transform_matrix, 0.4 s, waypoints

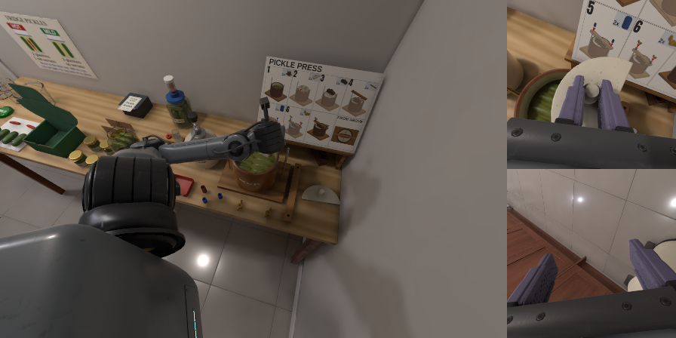R -32 -165 658, -63 10 -77, 76 -8 -64, 94. L 352 539 1080, 23 71 -67, 95 -31 0, 21. Base. Head 75 57. Camera 178 67 1611, 14 52 -84, 97 -25 0
right matrix: 0.126 0.764 -0.633 -0.032 0.992 -0.084 0.097 -0.165 0.021 -0.640 -0.768 0.658; gripper: 0.094
left matrix: 0.206 0.950 0.233 0.352 0.637 -0.311 0.706 0.539 0.743 0.003 -0.669 1.080; gripper: 0.021
base: 0.000 0.000 0.000
head: 1.315 0.998

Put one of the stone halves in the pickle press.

right matrix: 0.126 0.764 -0.632 -0.032 0.992 -0.083 0.097 -0.165 0.021 -0.639 -0.769 0.658
left matrix: 0.117 0.983 0.138 0.280 0.658 -0.181 0.731 0.562 0.744 0.005 -0.668 1.007; gripper: 0.000
head: 1.313 0.998
